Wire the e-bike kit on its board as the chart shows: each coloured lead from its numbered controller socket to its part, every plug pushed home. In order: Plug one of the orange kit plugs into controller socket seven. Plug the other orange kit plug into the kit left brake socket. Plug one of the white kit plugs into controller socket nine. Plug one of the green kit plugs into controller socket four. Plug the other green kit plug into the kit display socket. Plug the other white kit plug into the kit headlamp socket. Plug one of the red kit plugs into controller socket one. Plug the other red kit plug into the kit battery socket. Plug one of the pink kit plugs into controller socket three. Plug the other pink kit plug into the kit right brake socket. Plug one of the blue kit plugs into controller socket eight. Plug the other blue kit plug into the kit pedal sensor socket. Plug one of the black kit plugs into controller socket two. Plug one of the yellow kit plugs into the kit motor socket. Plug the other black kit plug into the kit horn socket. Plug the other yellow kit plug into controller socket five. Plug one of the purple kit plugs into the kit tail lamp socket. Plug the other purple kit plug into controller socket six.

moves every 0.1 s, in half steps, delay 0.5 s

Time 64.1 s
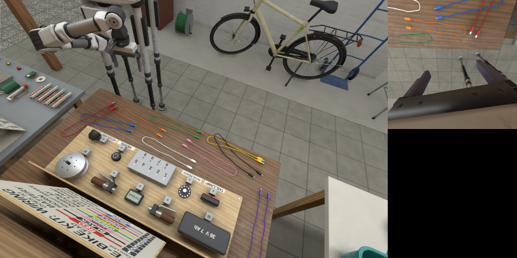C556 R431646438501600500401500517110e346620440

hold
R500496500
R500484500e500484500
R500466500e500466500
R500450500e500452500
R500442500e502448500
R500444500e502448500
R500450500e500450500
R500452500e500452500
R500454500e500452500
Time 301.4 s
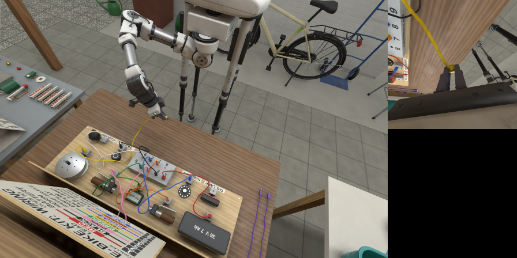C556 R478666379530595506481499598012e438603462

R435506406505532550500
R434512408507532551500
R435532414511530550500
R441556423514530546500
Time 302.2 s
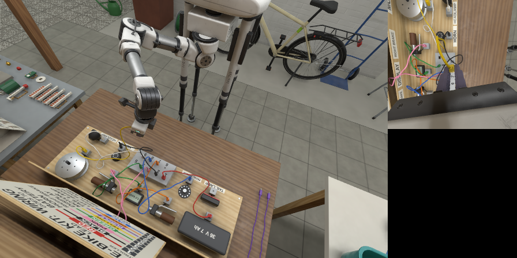C556 R455658344466594509526500597012e449598422

R500594502
R500570502500500500500
R500536500
R500514500
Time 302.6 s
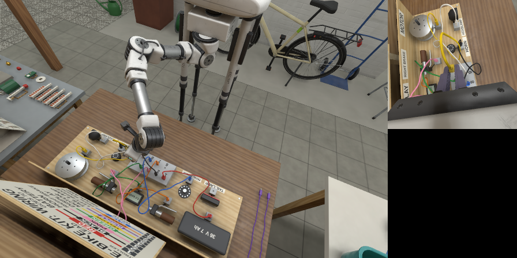C556 R448675334448582523541500591012e456607405

hold
hold
hold
hold
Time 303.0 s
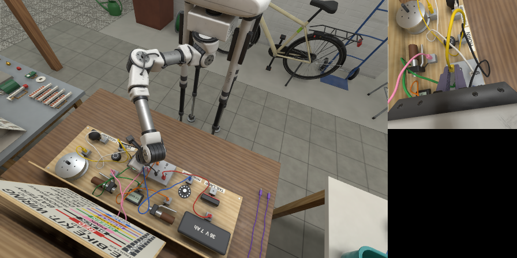C556 R448692333448582523541500591012e455615403

R500508500505500487500
R498516498510500474500
R497518497508500475500
R498514498505500487500
R498510500
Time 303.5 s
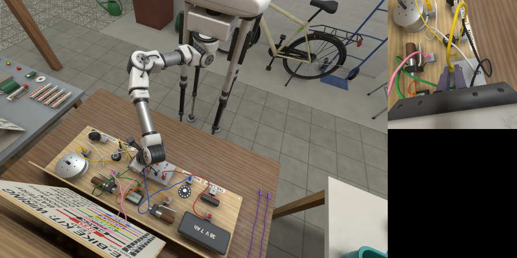C556 R448693333448582523541500591012e455615403

R496508499
R492506498500500502500
R492502500497500505500
R498502502495500511500
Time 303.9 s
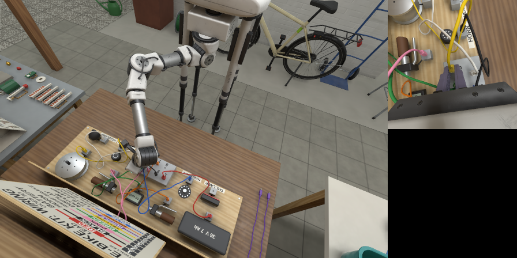C556 R447696333460587527540490591012e454619403

R500506502492500519500
R504510501494500519500
R504514501495500513500
hold
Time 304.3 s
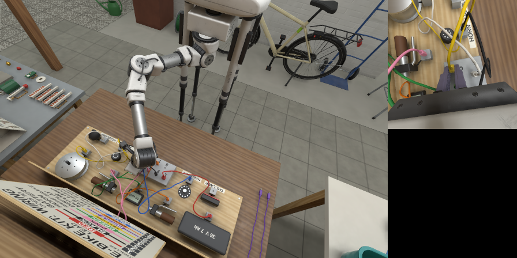C556 R447697333459587527540491591012e455619403

R502508500498500502500
hold
hold
R500512500
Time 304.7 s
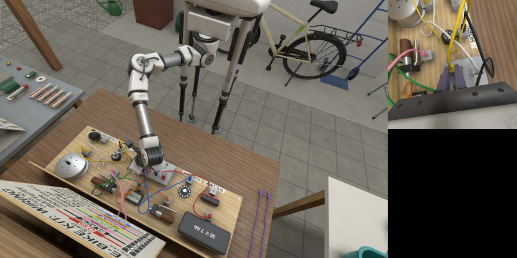C556 R447698333450583524541499591012e455618402

R500518500
R500524500
R500528500
R500528500
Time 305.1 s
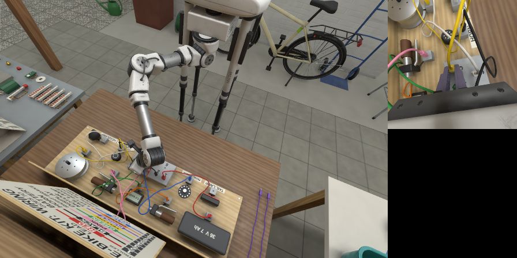C556 R447698333449583523541500591012e455618402

hold
hold
R500512500
R502504502500500498510
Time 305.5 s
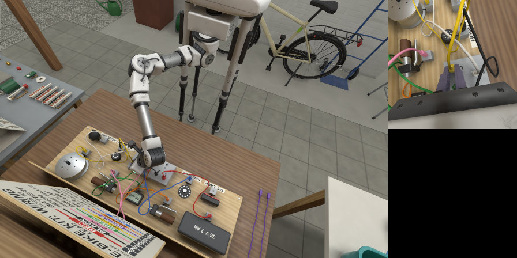C556 R447700333448583523541500591012e455619402

R502502502500500498508
hold
hold
R502496498
R511476494
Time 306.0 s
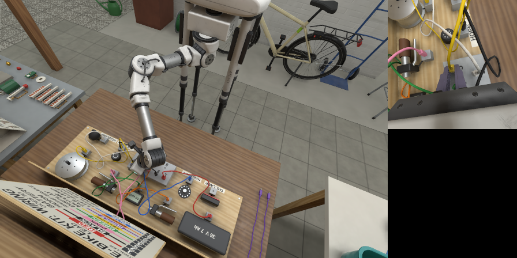C556 R447700333448582523542500591012e455619402

R521448488500500502500
R528410486
R529384488
R523374491
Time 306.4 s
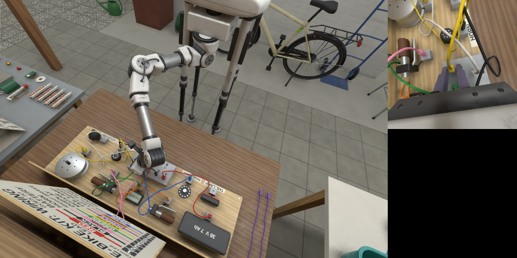C556 R448700333449583523542500591020e455619402

R513382495502500500507
R505406497
R502432498
R500464500500502500500
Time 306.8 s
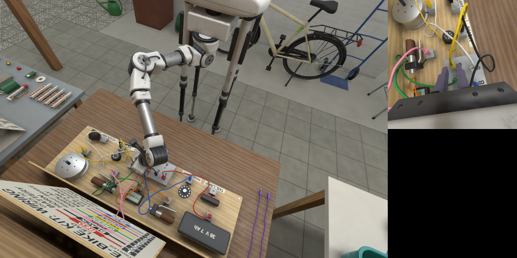C556 R452687331448582523541500591020e458610402

hold
hold
hold
hold
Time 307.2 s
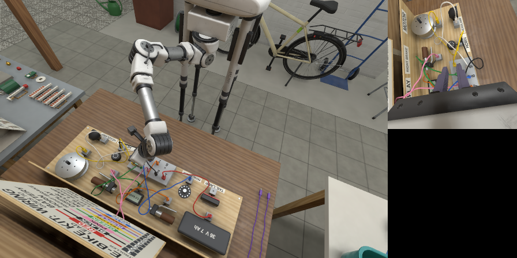C556 R454665330448582523541500591027e461601403

hold
hold
hold
hold
hold
